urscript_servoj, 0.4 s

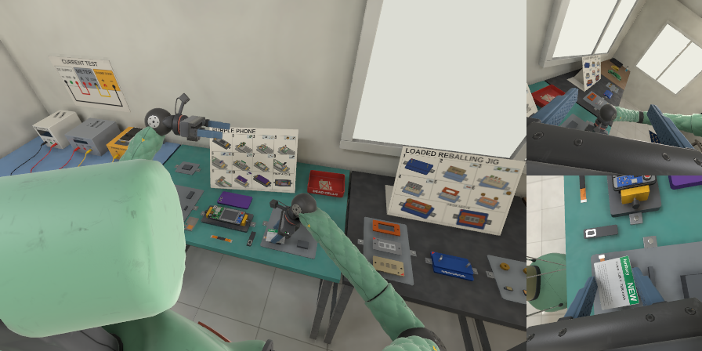R joints 33 29 -48 111 -115 87 -40, 641 1 44, -7 48 -88, 99 14 -1, 57. L joints 32 41 -10 120 -72 62 -12, 688 188 465, 21 -97 -12, -91 -24 33, 110. Torso joints 741. Base. Camera 50 -183 916, 70 26 -67, 32 -95 -4
servoj([0.5766, 0.5107, -0.8430, 1.9415, -2.0145, 1.5105, -0.6916]) # right
rq_move(124) # right
servoj([0.5654, 0.7139, -0.1738, 2.1028, -1.2603, 1.0867, -0.2136]) # left
rq_move(0) # left
set_torso([0.741])
set_base([0.000, 0.000, 0.0000])

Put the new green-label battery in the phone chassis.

servoj([0.6328, 0.4073, -0.8634, 1.9167, -2.0548, 1.5515, -0.6011]) # right
rq_move(147) # right
servoj([0.5639, 0.7139, -0.1733, 2.1028, -1.2601, 1.0866, -0.2149]) # left
set_base([0.000, 0.000, -0.0002])
